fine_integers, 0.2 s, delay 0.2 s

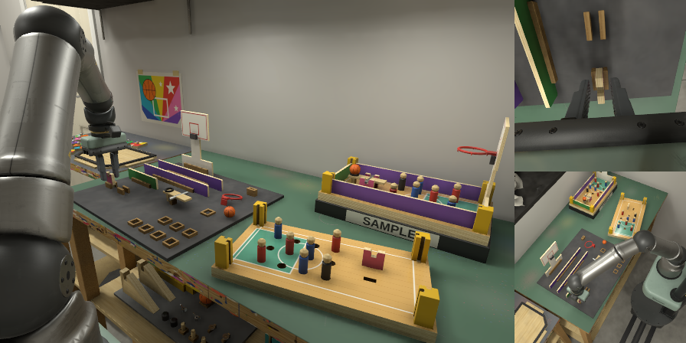R 409 476 898, 0 0 -100, -100 4 0, 26. Base. Camera -36 -403 1221, 76 56 -33, 60 -80 1
40877,47586,89812,21803,-22591,-19,2641,0,0,0

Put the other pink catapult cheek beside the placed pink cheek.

40867,47567,89094,21823,-22596,-19,2641,1,0,0
